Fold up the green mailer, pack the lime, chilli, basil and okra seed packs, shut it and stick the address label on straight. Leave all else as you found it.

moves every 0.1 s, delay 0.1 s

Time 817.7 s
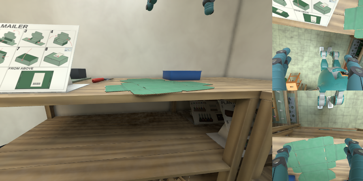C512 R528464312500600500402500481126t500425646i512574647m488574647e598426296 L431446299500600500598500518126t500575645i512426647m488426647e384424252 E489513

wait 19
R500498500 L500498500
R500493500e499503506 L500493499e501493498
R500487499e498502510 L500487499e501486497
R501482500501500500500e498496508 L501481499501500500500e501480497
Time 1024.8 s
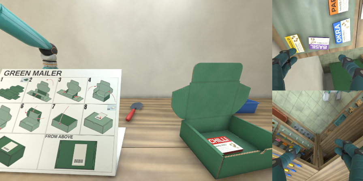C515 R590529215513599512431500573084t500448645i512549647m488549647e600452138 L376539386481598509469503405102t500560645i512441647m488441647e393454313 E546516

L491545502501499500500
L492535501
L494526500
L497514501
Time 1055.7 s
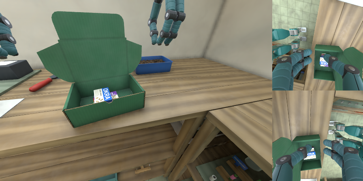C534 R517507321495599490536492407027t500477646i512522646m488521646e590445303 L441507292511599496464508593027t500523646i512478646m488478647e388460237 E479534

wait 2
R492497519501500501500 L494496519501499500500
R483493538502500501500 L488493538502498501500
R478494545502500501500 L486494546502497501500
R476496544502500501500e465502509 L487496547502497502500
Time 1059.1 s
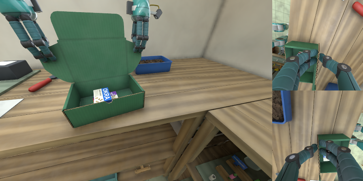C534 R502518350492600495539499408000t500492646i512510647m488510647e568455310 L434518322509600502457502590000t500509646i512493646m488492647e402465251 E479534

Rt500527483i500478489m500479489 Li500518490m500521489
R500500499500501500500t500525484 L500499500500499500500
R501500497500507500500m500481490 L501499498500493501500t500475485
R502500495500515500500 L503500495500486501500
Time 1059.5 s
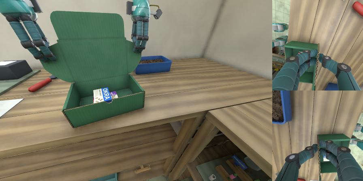C534 R502518350492600495539499408000t500495645i512509646m488509646e568455310 L434518322509600502457502590000t500507645i512494646m488493646e402465251 E479534

R502500493500519500500e508493499 L504500494500482500500
R501499493500519499500 L504500495500481500500
R500499493500519499500 L504500495500482500500
R500500493500519500500 L505499496500482500500
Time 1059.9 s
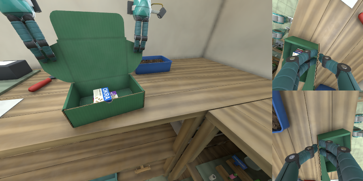C534 R503518348492600498515499401000t500495645i512508646m488509646e571453309 L435518320507600504436501577000t500507645i512494646m488493646e400466249 E479534

R500500492500519500500 L506500496500482500500
R499499492500519500500 L507500496500482501500
R498499492500519499500 L507500496500482501500e500496500
R497500493500519499500 L507499497500482500500
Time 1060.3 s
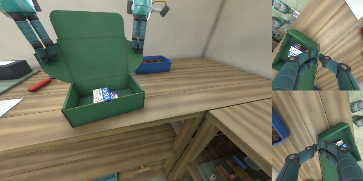C534 R504518344492600500486499401000t500494645i512507646m488509646e574451309 L437518318505600506418501558000t500507645i512494646m488493646e399466248 E479534

R496499493500519500500 L507499497500482500500
R496499493500519500500 L508500498500482500500
R495499493500519500500e497493499 L508500498500482500500
R495500493500519500500 L508500499500482500500
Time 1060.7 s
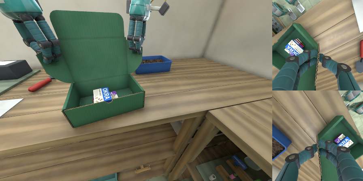C534 R503518342493600502462499407000t500494645i512507646m488509646e574450309 L439518317503600507407501537000t500507645i512494646m488493646e399465248 E479534

R495499493500519500500 L508499499500482500500
R495500494500518500500 L509500500500483500500
R494500495500519499500 L509500500500483500500
R493500495500519499500 L508500500500482501500
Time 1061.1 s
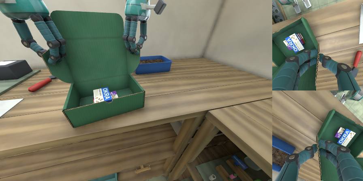C534 R501518339494600505435500424000t500494645i512508646m488509646e573448308 L442518316501600508400501507000t500507645i512494646m488493646e400465249 E479534

R493499495500518500500 L508499501500482501500
R493499495500519500500 L508499502500483500500
R493499496500519500500e491494500 L508500502500483500500
R492500496500519499500 L508500502500482500500e507496506
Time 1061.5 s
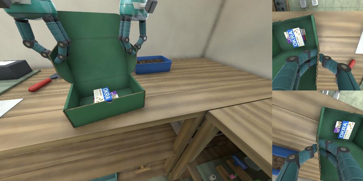C534 R499518337496600506416500445000t500494645i512508646m488509646e571447308 L445518316499600508402500481000t500507645i512494646m488493646e402465251 E479534

R492500496500518499500 L507500502500482500500
R492499497500518500500 L507499503500482500500
R492500498500519500500 L507500504500482500500
R493500497501518500500 L507500503501484501500
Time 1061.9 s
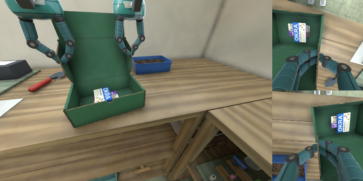C534 R496518336498600507406500467000t500494645i512508646m488509646e567445308 L448518317497600507409500458000t500507645i512494646m488493646e405464253 E479534

R498503492505511502500 L507503495505490502500
R504507487510504505500 L507507487511497503500
R507509485513500506500 L507509484514500504500
R507511485514499506500 L507511484514501505500
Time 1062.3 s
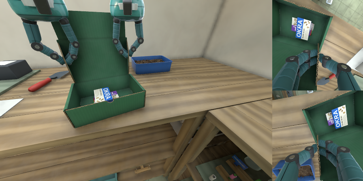C534 R495519333497599513401499487000t500494645i512508646m488509646e569444308 L450518316494599511419502442000t500507645i512494646m488493646e404464252 E479534

R506512486514500506500e514496497 L507513485514501505500
R505514487514500507500 L506515485514500505500
R505515488514500507500 L505516486514500505500
R505516489514500506500 L505517487514501504500
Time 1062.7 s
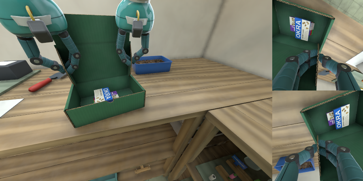C534 R498524327486592535401491485000t500494645i512508646m488508646e576443307 L453523310486592536418509443000t500507645i512494646m488493646e399467248 E479534

R505516490514500506500 L504518489514501505500
R504517492514499506500 L503519490514501505500
R504518493514499506500 L503520491514501505500e502516500
R503517494513500505500 L502520492512500504500
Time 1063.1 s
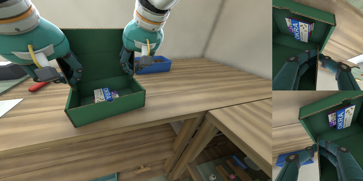C534 R499530322477581554403485482000t500494645i512508646m488508645e578450308 L455529305480581555417515447000t500507645i512494646m488493646e397473246 E479534

R501511496508500504500 L501514496507500503500
L500507499502500501500
hold
hold
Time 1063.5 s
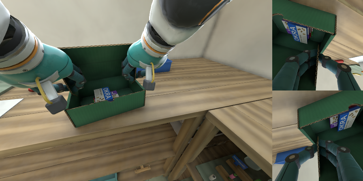C534 R500534320472572563404481479000t500494645i512508647m488508645e577457309 L456533303477572565416518450000t500507645i512494646m488493646e398477246 E479534

R500500501
hold
L499504498498501503500t500487494i500509496m500511496
L500505495498504508500t500499500i500501500m500501500
L501505494497506511500t500502500i500499500m500499500
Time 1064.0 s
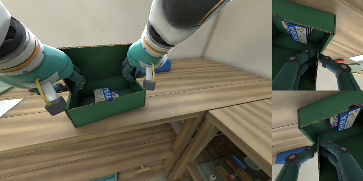C534 R500534320472572563404482479000t500494645i512508647m488508645e577457309 L456533303476572565415517450000t500507645i512494646m488493646e398477247 E479534

L499504495496507510500t500503500i500497500m500498500
L501497488498506508500t500503499i500496499m500497499
Rt500524485i500479488 L509484474501504506500t500507499i500492500m500492500
L501481468500502503500t500511499i500490500m500489500
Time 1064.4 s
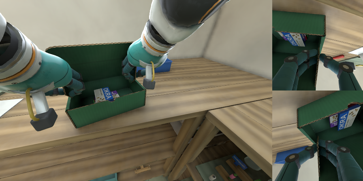C534 R500534320472572563404482479000t500494645i512508647m488508645e577456309 L456534299472570566409504458003t500512646i512491646m488491646e400475248 E479534

L478488473494500499500t500509500i500491501e475483479
L468491484490503497500t500497501i500502501m500502501
L478484493489509499500
L491478499490514501500i500505500
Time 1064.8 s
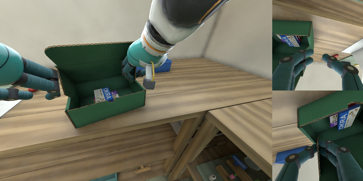C534 R500534320472572563404482479000t500494645i512508646m488508645e577456309 L449527287476576561407500463017t500518646i512484647m488483647e393469242 E479534

L495475501491516501500
L495474501491516501500
L494474500491516501500
L494474501491516501500
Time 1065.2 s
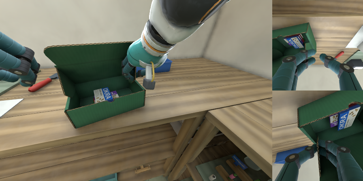C534 R500534320472572563404482479000t500494645i512508646m488509645e577456309 L447516287488583554401495486008t500513646i512487647m488488647e385456232 E479534

L495475501491516500500
L498475502491516500500
L501475504492517501500
L508480506492517501500
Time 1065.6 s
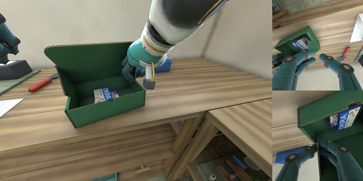C534 R500534320472572563404482479000t500494645i512508646m488509645e577456309 L446507287498589546400494507008t500513646i512487647m488488647e382446223 E479534

L515487509491516501500e510490514
L520493510491516501500
L522497510492516501500
L523499510492517501500
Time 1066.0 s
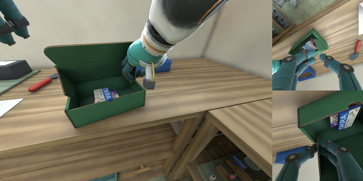C534 R500534320472572563404482479000t500494645i512508646m488509645e577456309 L453500291507594532407495535008t500513646i512487647m488488647e386442228 E479534

L522501510491516501500
L522501511492516501500
L522500511492516501500
L522500511492516501500
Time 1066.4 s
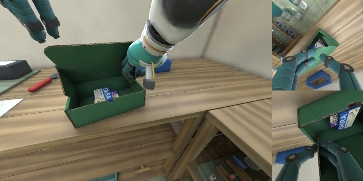C534 R500534320472572563404482479000t500494645i512508646m488509645e577456309 L462500294512597519416499555008t500513646i512487647m488488647e394444239 E479534

L522500511492516501500
L522500511492516501500
L522500511492516501500e530501523
L522500511492516501500
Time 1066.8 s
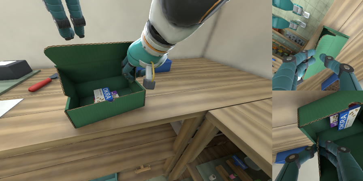C534 R500534320472572563404482479000t500494645i512508646m488509645e577456309 L473500299513599502434507575008t500513646i512487647m488488647e405446250 E479534

L522500511492516501500
L522500511492516501500
L523500512492516501500
L518500509494512501500
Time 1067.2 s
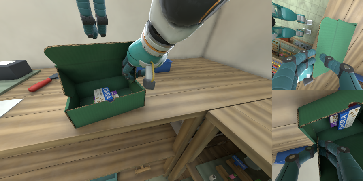C534 R500534320472572563404482479000t500494645i512508646m488509645e577456309 L482500303510599487454516587008t500513646i512487647m488488647e419447259 E479534

L509501504497506501500
hold
hold
Rt500524486i500478488m500482492
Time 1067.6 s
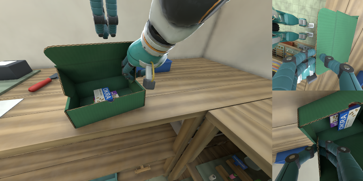C534 R500534320472572563404482479000t500494645i512508646m488509645e577456309 L486500305508598482461520590008t500513646i512487647m488488647e428448263 E479534

hold
L501505498500499499500
L503512496499499499500
L505516494502499501500
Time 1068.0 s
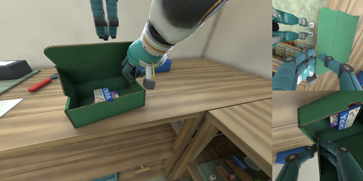C534 R500534320472572563404482479000t500494645i512508646m488509645e577456309 L486502304508598482461520590008t500513646i512487647m488488647e428449263 E479534

Rt500522488i500480489m500484493 L505516492506499503500e494498498
R501502500501498498500t500510495i500491496m500492497 L503510493506500503500
R503502501503494496500t500499500i500501500m500501500 L501505496503500501500
R504502503503492495500t500498500i500502500m500502500 L500502499
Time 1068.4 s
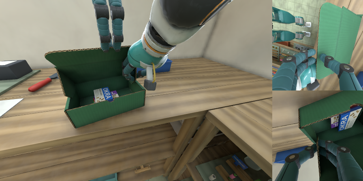C534 R500534320472572564404484476000t500494645i512508646m488509645e577457309 L488507302505599488460513591008t500514646i512487647m488488647e426449262 E479534

R505502503503492495500t500498500i500503500m500503500
R505501502504492494500t500497499i500504500m500503500e502492498
R504500501504492493500t500489499i500510500m500510500 L500501500
R508492488504494495500t500486499i500509500m500510501 Lt500500499
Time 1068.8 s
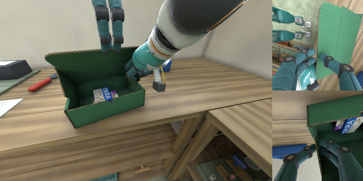C534 R502535321470571564406492466004t500490646i512511646m488512646e579455308 L488507301505599488459513590008t500513646i512487647m488488647e425449262 E479534

R516483472505497498500t500490500m500507501
R526482481501499498500i500504500m500502501e515479493
R536491503493500496500t500498500i500504500m500502500e536469483 Lt500501500
R535499516492495498500t500490500i500511500m500510500e554478476
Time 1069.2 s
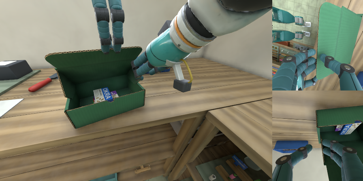C534 R511529314471571564409499460025t500478645i512519646m488520647e582449307 L488507301506599488459513590008t500513645i512487647m488488647e426449262 E479534

R527501516495488504500t500482500i500519500m500518500
R520503513497484507500t500475500i500525500m500525500 L502506496501500501500
R518501512498484508500t500474500i500527500m500527500 L504512490503500502500
R518501512499483508500t500481500 L506519486504500502500t500500501
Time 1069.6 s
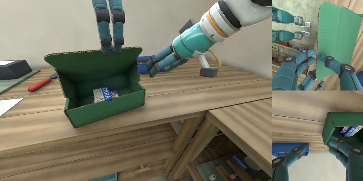C534 R522529320457573553417491445064t500459645i512539647m488539647e606444295 L488508300505599490459511591009t500514645i512487647m488488647e425449262 E479534

R517502514499483508500 L506521486505500502500
R512503516498483509500 L505521488506500502500
R505503518498483509500 L504522489506500502500
R496503518498483508500 L504523489505500503500
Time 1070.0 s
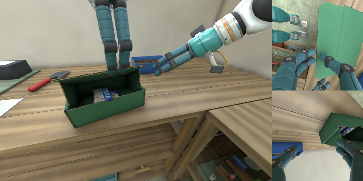C534 R527530325439568540433482429093t500444645i512554647m488554647e619444284 L490516296502600497459504591009t500514646i512487647m488488647e424451262 E479534

R488502515498482508500 L504523490505500503500e504504501
R484502512498483508500 L504523492505500502500e504504501
R482501510499483509500 L504524492506500502500
R482503509498483509500 L503525493505500502500
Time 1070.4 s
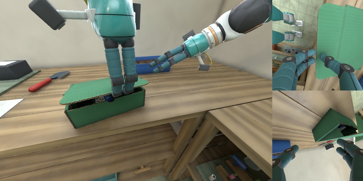C534 R523531332422560518459472413093t500444645i512554647m488554647e616447288 L492527291497600506459493591009t500514646i512487647m488488647e425454262 E479534

R482502510498483508500 L502524495505500503500
R481502510499483508500 L502525496507500503500
R481502510499484509500 L502526496509500504500
R481502510498484509500 L501519498507500503500
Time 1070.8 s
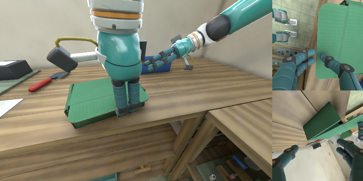C534 R515532336413550495486466407094t500444645i512554647m488554647e607454297 L493538289493598516460483590009t500514646i512487647m488488647e427458264 E479534

R481502510498483508500 L500508499t500499499
R480503510499483508500
R481503510499483508500
R482503510498484508500 L500501500
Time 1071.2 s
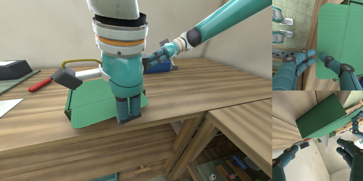C534 R507533339412539471514464408094t500444645i512554647m488554647e593465305 L493541289491598520460478589008t500513645i512487647m488488647e429460265 E479534

R483503509498485508500
R486502507499489506500
R493500504500495503500
R499499501 Lt500500501
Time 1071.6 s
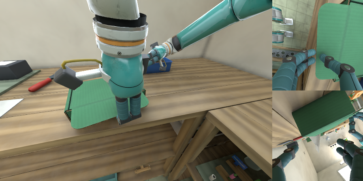C534 R500534342417530454535464414094t500444645i512554647m488554647e574479309 L493541289491598520460478589008t500513645i512487647m488488647e429460265 E479534

hold
hold
hold
hold
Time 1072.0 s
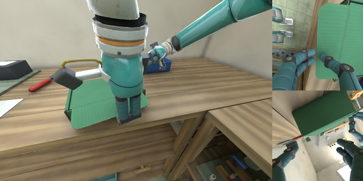C534 R500534342416530454535464413094t500444645i512554647m488554647e573480309 L493541289491598520460478589008t500513645i512487647m488488647e429460265 E479534

R500501501
Lt500501501
hold
Lt500502500
hold
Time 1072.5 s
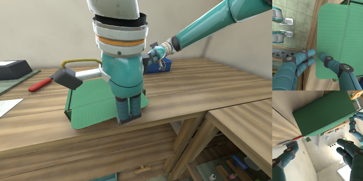C534 R500534342416530454535464413094t500444645i512554647m488554647e573480309 L493541289491598520460478589008t500513646i512487647m488488647e429460265 E479534

R498501500t500502500i500498500m500498500
R484506491
R467513481501500501500
R457516475502499501500
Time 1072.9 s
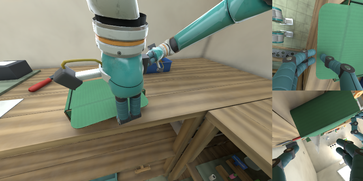C534 R498535341416530454535464413091t500445645i512553647m488553647e572480309 L493541289491598520460478589009t500514645i512487647m488488647e429460265 E479534

R459517476t500503500i500497500m500497500
R474513483505500502500e494501501
R492509491508501503500t500511500i500492500m500491500e505498500 Lt500500501
R501503497506501502500t500501500i500499500m500499500 L499505500505501498500
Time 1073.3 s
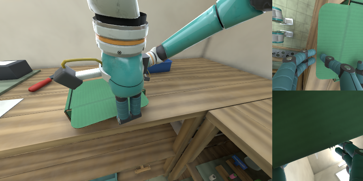C534 R482542331416530455537471412086t500448645i512551647m488551647e568482309 L494541289491598520460478589009t500514645i512487647m488488647e429460265 E479534

Rt500509500i500492500m500492500 L499509500510502495500
Rt500517499i500485499m500486499 L498512500511502495500
R500500501499500500500t500498500i500501500m500501500 L498511501510502497500
L498512502510502498500
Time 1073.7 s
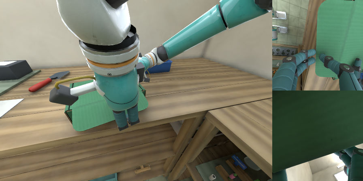C534 R482542331415530457536474411072t500455645i512546647m488543647e570482309 L493544289496595531461470587007t500512645i512487647m488488647e426462264 E479534

R501502499499500500500t500491500i500505500 L498512503510502498500t500504501
R500501500499500500500t500495500 L497512504512503498500
R500500500498500499500t500499500i500504500 L497512506514503498500
R500499501i500502500 L497510506512503498500
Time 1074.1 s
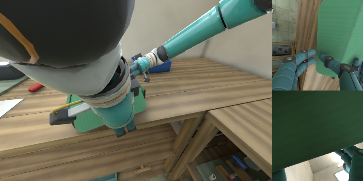C534 R482542331415530456536473411081t500450646i512548647m488548647e570482309 L492548290500589546463457582008t500513645i512487647m488488647e424466263 E479534

R500499501498500500500i500499500 L497506505507503498500t500503502
R500500501498500500500i500499500 L498499502500502495500
R500500500498500500500t500502500 L500493497493502492500
R500499500498500499500 L501489496490502492500
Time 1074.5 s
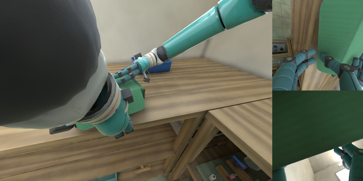C534 R482542331415529455536470412083t500449645i512549647m488548647e569482309 L492549291508584554463452580008t500513646i512487647m488488647e420469261 E479534

R500499500497500499500t500503500 L502487496491501493500
R500497501492500499500 L501485497498501494500e490487495
R500496501486501497500t500502500 L501484498506502497500t500502500e492491496
R499495502485501497500t500504500i500497500m500497500 L500483500510502500500t500501500
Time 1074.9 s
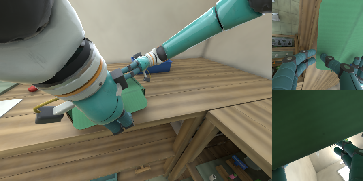C534 R482541331416526453535461415082t500450645i512549647m488548647e568483309 L492543289517586548461461584010t500515647i512487647m488488647e414463259 E479534

R499495502488501497500t500508500i500494500m500494500 L500483502510501503500t500500499
R499498501489501497500t500511500i500491500m500491500 L499489502506500503500t500499499
R500497501489501498500t500499500i500499500m500499500 L500495502503500501500t500498499
R499498501489500498500t500499500m500503500 L497491507504500502500
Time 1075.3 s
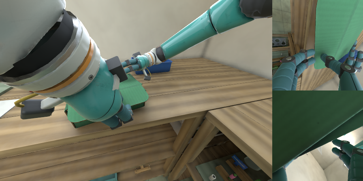C534 R482539332416522451531444423071t500454645i512543647m488542647e564485308 L492537290515581557464451579011t500515646i512485647m488488647e414461259 E479534

R499498501489500497500 L494484512506500503500i500503500
R500498500489501497500 L495486510505500502500t500499500i500504499
R500499499489501497500i500499500m500499500 L497494506503500501500i500506499
R500501498491500497500t500508500i500496500m500496500 L498497506502499502500i500508498m500500499
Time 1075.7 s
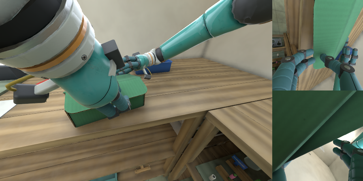C534 R481537333416517449528432432080t500448645i512545647m488546647e561488308 L491532292514578561465446577011t500514646i512483648m488487647e414458258 E479534

R501502498494500498500t500513500i500493500m500492500 L497496508503498503500
R501502497495500498500t500518499i500490499m500490499 L496494509503498504500i500509497
R501502496495499498500t500506500i500503500m500503500 L496494510503498504500i500510497
Rt500505500m500506500 L496498510504498504500i500511496
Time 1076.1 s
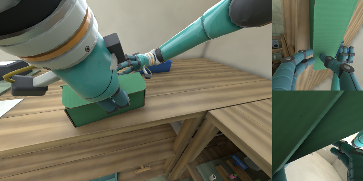C534 R481537334416515449525426437070t500451645i512538646m488538646e560489307 L490530294509576564466442574011t500513645i512482648m488486647e416456259 E479534

Rt500505500 L496503510504497505500i500513496m500502500
Rt500507501i500503500 L496505510504497506500
Rt500508501i500502500m500502500 L496505511504496506500t500502501i500515495m500503499
R500502496499500500500t500509501i500501500 L496505510502496506500i500516494
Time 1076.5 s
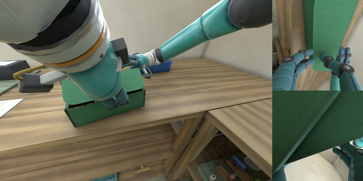C534 R481537334416515448525426438078t500450645i512545647m488545647e559489307 L489530297502573568468436570009t500512645i512484648m488487647e420456261 E479534

R500501497 L497505508500496505500t500503501m500501500
R500501497500499500500t500508501 L497506509499496505500
Ri500501500m500501500 L497506508499496505500t500504502i500506497m500499500
R499500498500499501500t500507500 L497506508498496505500t500506503i500494502
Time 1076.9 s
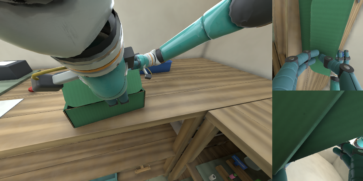C534 R481537333416515449525426438076t500452646i512545647m488545647e560489307 L489532299494573568469433568001t500510644i512495644m488488647e425457263 E479534

R499500498501499501500 L497506507497495504500t500507504i500491504
L498506507497495504500t500508503
R500500498502499501500t500506500i500501500m500501500 L498506506497495505500t500508503
R500501498505499502500t500505500 L499506505497494506500t500508503
